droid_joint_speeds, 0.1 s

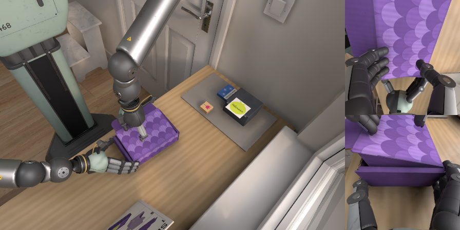R joints 44 40 -82 94 -23 8 123, 485 33 812, 14 85 -50, 99 -8 13, 126, tips 0 -78 143, 23 81 143, 0 76 146, -23 70 148. L joints 99 24 -118 108 -64 -2 -12, 480 105 888, 5 0 -100, 100 -8 5, 54, tips 0 37 145, 23 -35 146, 0 -35 147, -23 -35 147. Torso joints 767. Base. Camera 848 -104 1608, -38 41 -83, 68 73 5

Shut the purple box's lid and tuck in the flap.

[0.00, 0.00, 0.00, 0.00, 0.00, 0.00, 0.00, 0.04, 0.000, 0.000, 0.000, 0.000, 0.000, 0.000, 0.000, 0.000, 0.000, 0.000, 0.000, 0.000, -0.03, -0.03, 0.00, -0.15, -0.03, 0.25, -0.19, 0.51, 0.000, 0.033, 0.000, 0.000, -0.043, 0.000, 0.000, -0.041, 0.000, 0.000, -0.033, 0.000, 0.000, 0.000, 0.000, 0.00]
